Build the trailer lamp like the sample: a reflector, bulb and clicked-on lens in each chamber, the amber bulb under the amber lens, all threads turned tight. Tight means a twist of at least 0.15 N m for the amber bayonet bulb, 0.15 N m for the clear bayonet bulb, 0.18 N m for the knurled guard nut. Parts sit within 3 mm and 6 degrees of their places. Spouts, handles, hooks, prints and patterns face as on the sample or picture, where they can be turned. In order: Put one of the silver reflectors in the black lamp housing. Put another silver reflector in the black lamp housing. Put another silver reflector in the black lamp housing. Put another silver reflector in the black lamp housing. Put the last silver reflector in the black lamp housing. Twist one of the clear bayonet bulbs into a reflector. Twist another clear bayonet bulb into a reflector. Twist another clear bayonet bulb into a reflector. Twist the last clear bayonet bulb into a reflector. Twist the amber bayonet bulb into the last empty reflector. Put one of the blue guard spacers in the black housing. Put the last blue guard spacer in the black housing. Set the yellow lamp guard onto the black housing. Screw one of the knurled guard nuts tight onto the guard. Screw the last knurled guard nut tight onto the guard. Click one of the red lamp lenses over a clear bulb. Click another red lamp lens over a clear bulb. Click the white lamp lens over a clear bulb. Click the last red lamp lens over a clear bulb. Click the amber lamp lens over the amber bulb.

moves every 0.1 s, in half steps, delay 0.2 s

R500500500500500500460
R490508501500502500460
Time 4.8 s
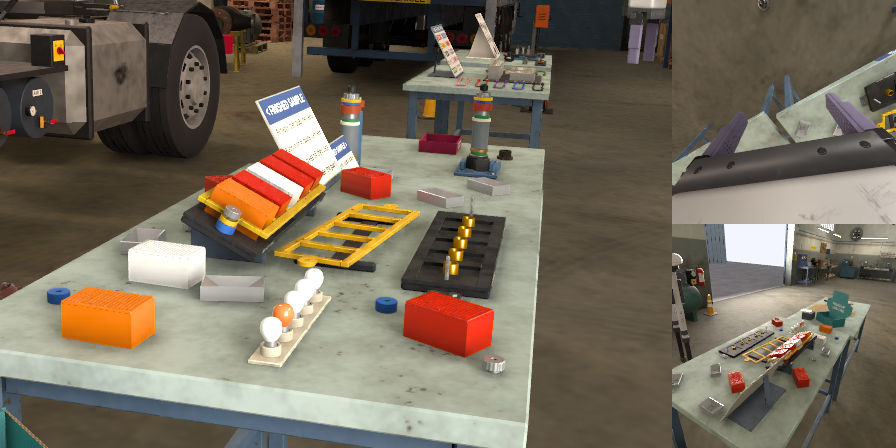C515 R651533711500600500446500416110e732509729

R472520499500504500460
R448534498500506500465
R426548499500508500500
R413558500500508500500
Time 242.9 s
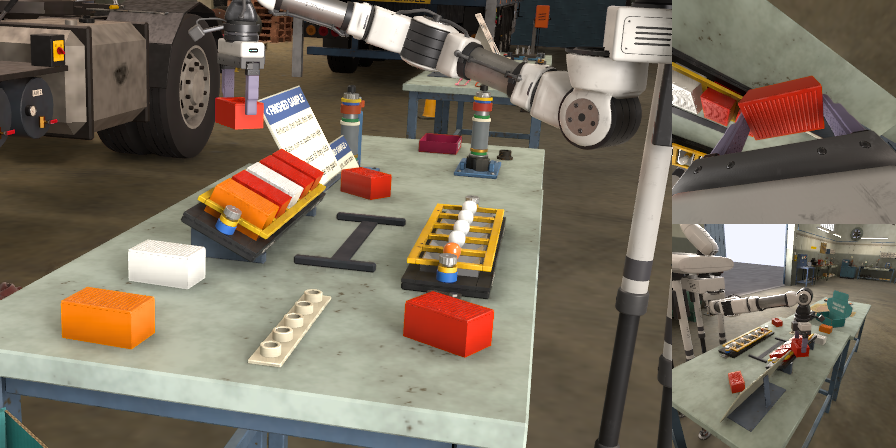C515 R457563687500600500451500587093e542526683

B453518500
B462515500
B476510500
B490504500
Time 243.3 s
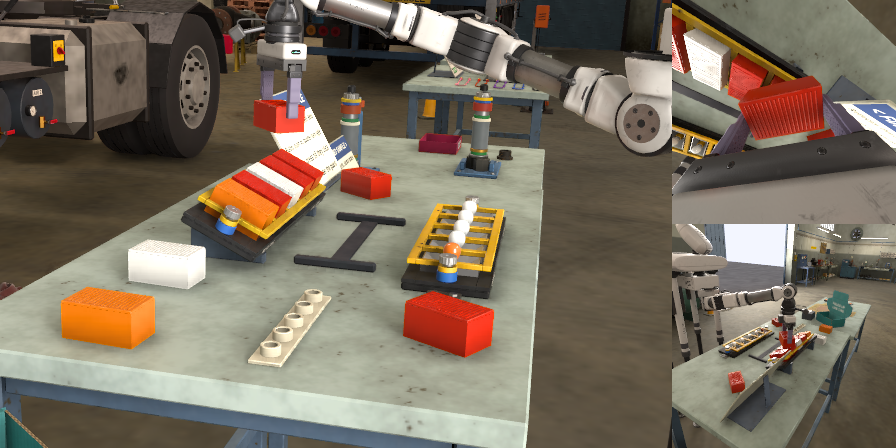C515 R474562675500600500451500587093e561526671

hold
hold
hold
hold
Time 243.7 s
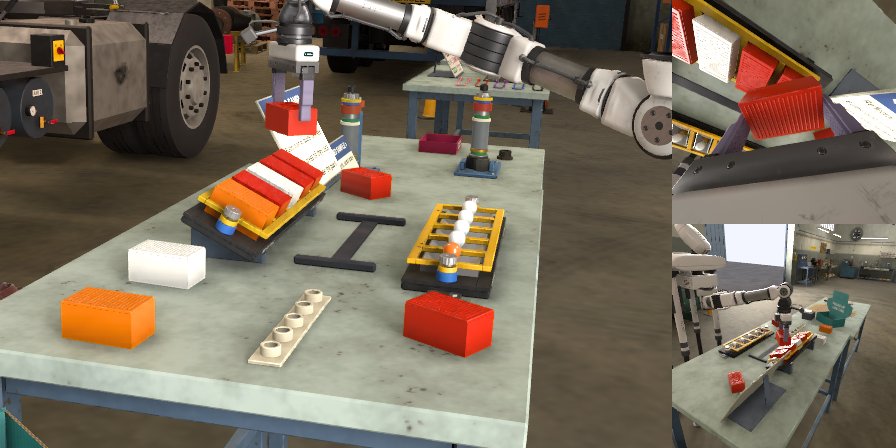C515 R480562671500600500451500587093e567526667

hold
hold
R517504492500494500500
R540510483500488500500
R566516471500482500500
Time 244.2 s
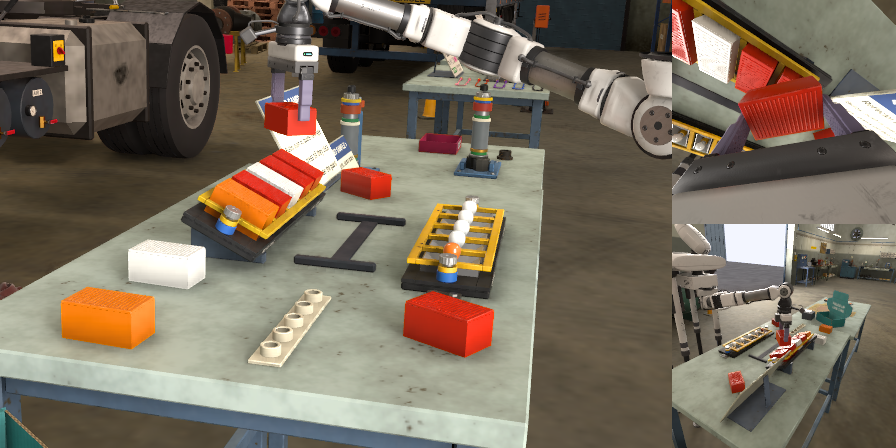C515 R480562671500600500451500587093e567526667

R585522464500476500500
R593524459498472500500e581494562
R598526457498470498500e581490552
R598526457498470498500
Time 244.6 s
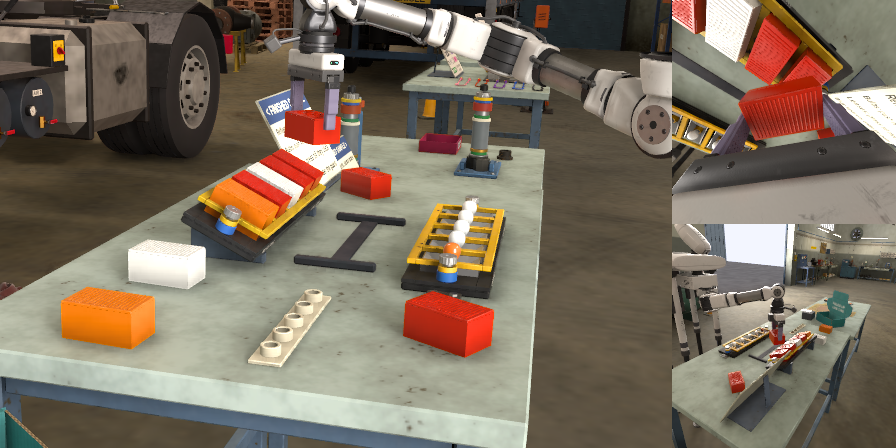C515 R490565667499600501442499581093e580527679

R598528457498472498500
R598526457498472498500
R596526457500472500500
R596526457500472500500
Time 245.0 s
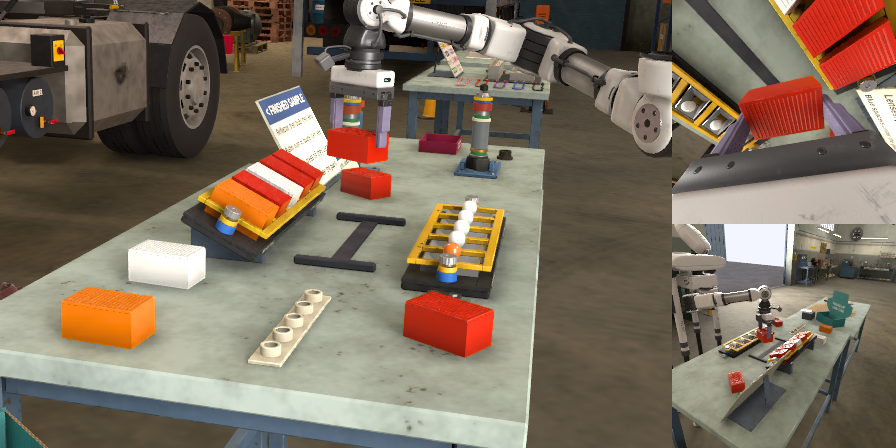C515 R513571656499600500424499565093e596527689

R598526457498470498500
R598526457498470498500
R593526459498472498500
R587524460500474498500
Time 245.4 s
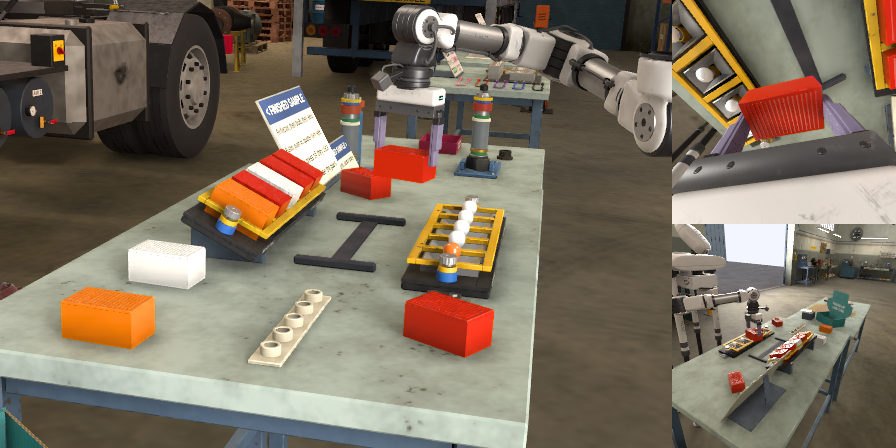C515 R534577646499600500412499547093e609531695

R579522465500476498500
R559516475498482500500
R538510482498488500500
R519506492
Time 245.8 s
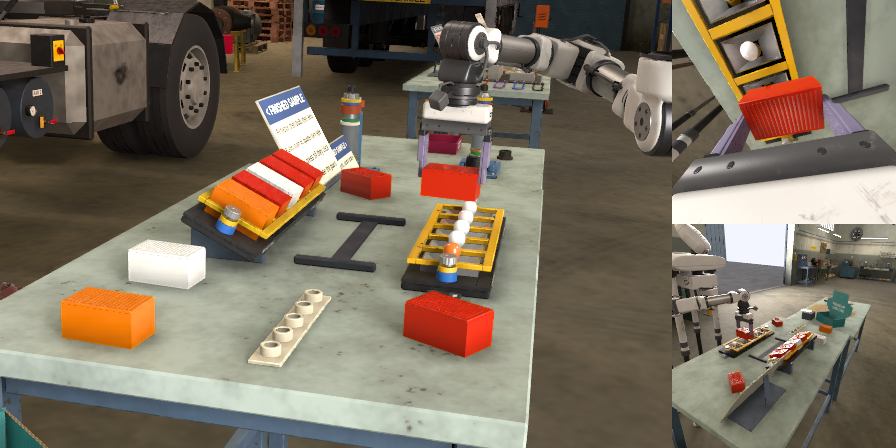C515 R553582638499600500404499529093e619534698

hold
R500500500
hold
hold
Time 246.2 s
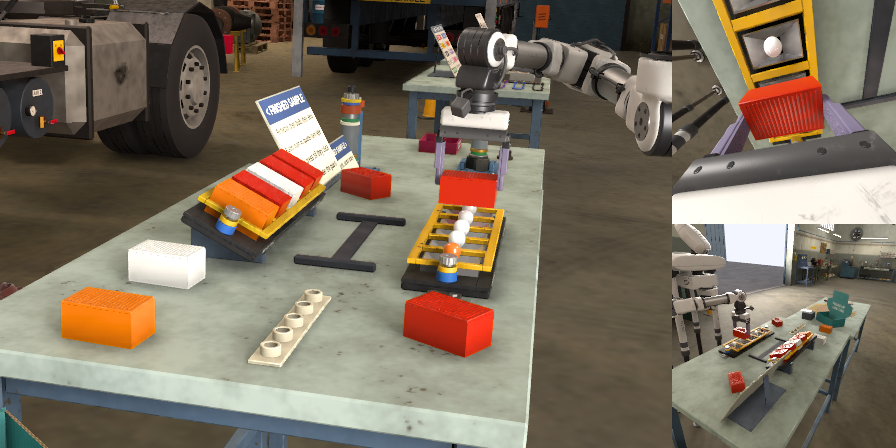C515 R558583635499600499403500524093e622536698

hold
R498498500
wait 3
R498510500
R498524502
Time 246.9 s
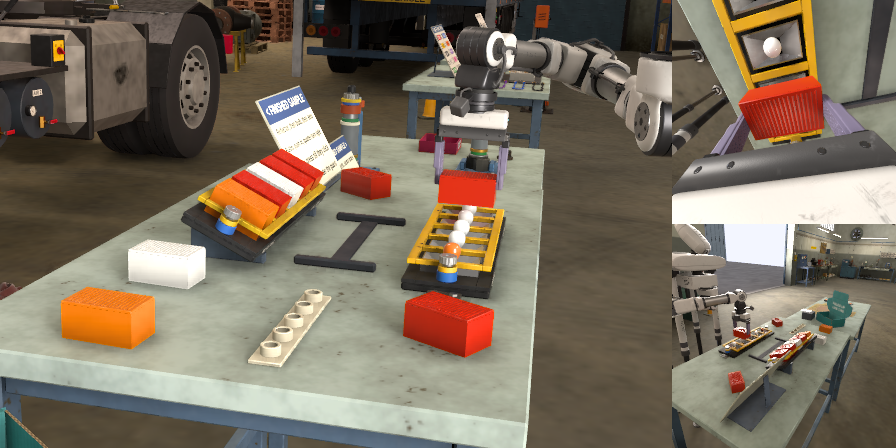C515 R558583635499600499403500524093e622536698

R498532502
R500532500
R500534500
R500534500
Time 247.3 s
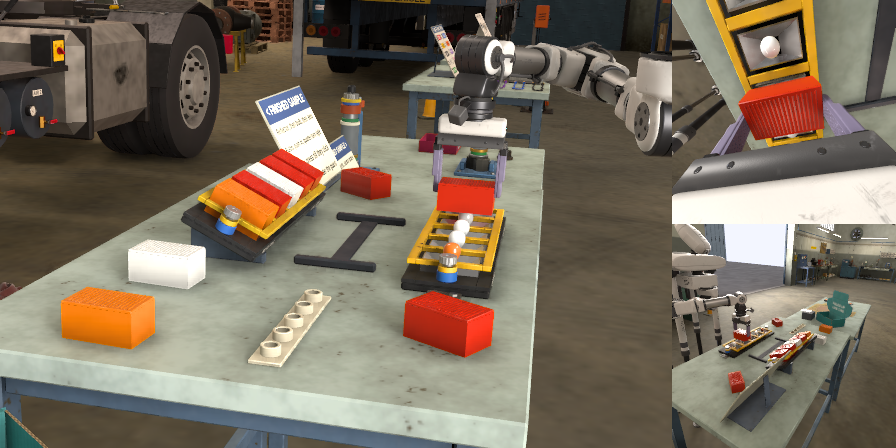C515 R557588636500600499403500524093e622538699

R500532500
R500528500
R500524500
R498520502
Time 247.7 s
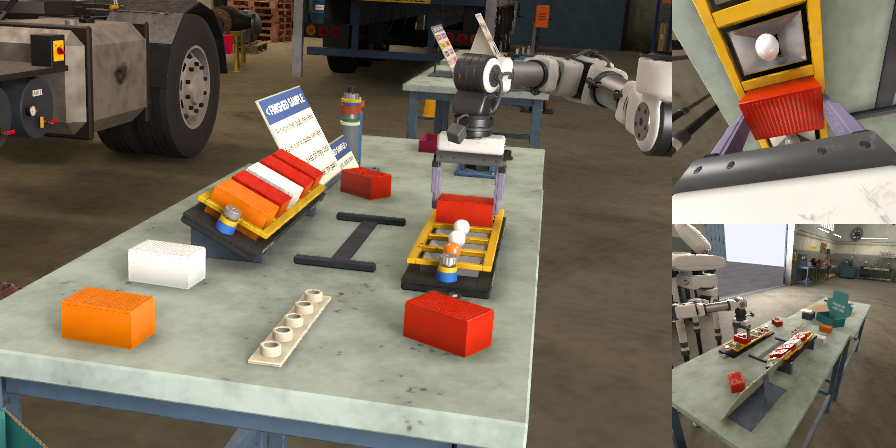C515 R557595635500600499403500524093e622541699

R498524502
R498530502
R498532502
hold
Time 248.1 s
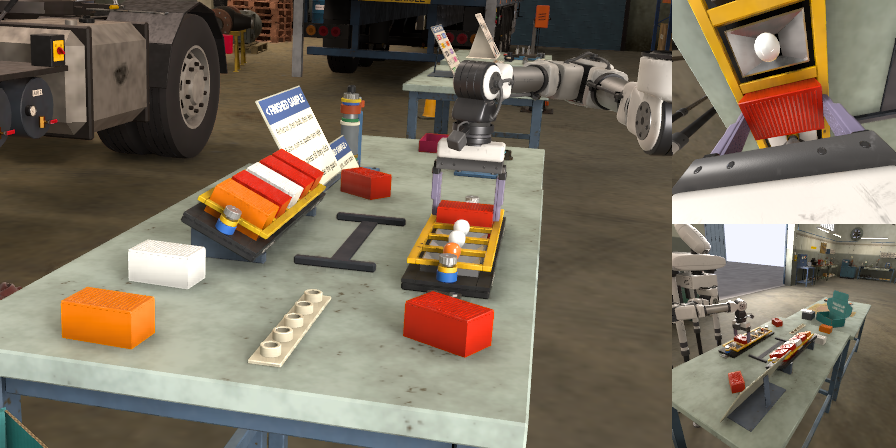C515 R558597635499600499403500524093e622542699

hold
R496522502
R496512502
R496504502
R496498502
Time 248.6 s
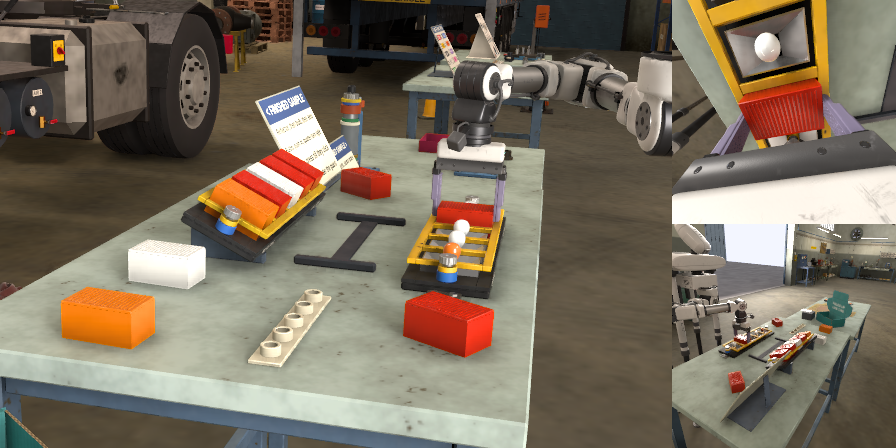C515 R558597635500600499403500524093e622542699

hold
R496496502
hold
hold
R496496502500500500512
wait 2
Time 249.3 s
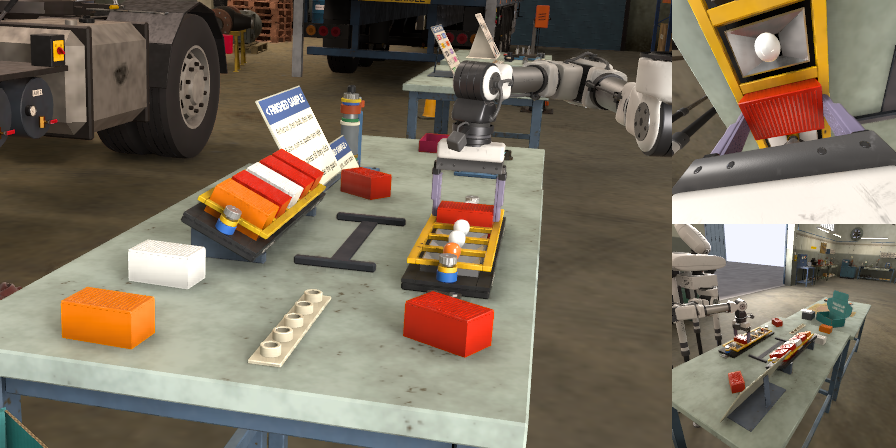C515 R558597635500600499403500524093e622542699

hold
hold
R500500500
hold
hold
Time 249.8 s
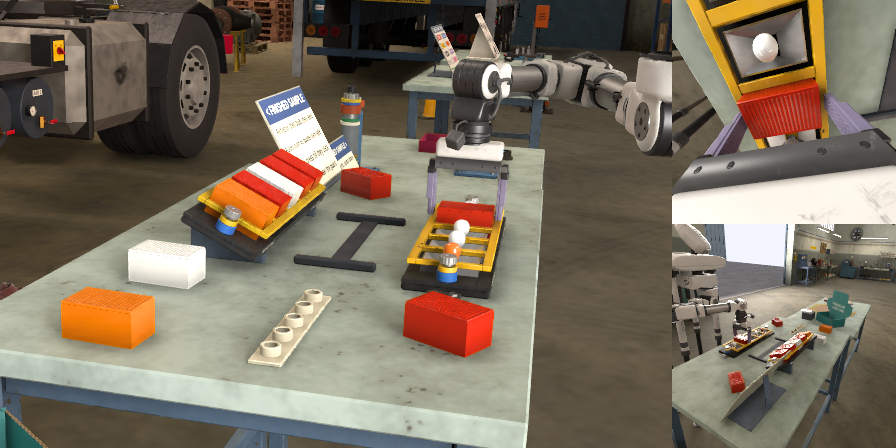C515 R557597635500600499403500524105e622542699

hold
R500482500
R500464504500500500505
R489462523500504500500
R478470548500510500500
R470482571500516500500
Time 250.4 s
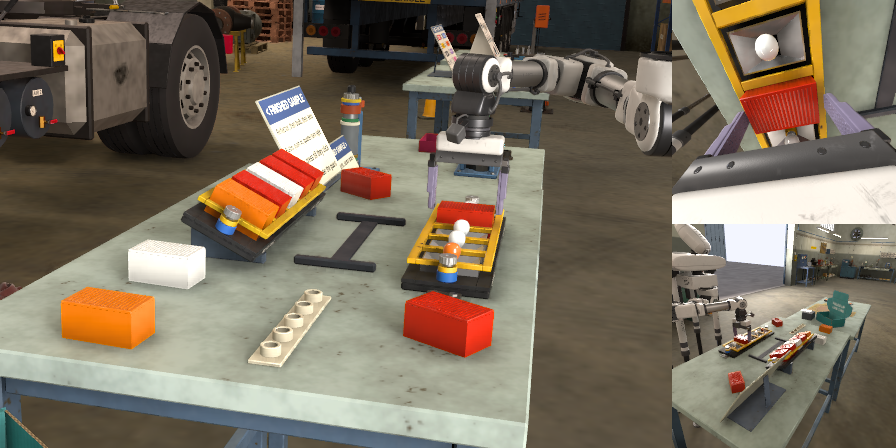C515 R557593636500600499403500524105e622540699

R462494586500520500500
R459502594500522500500e514514502
R459504594502520500500e508510501
R459502594502518500500
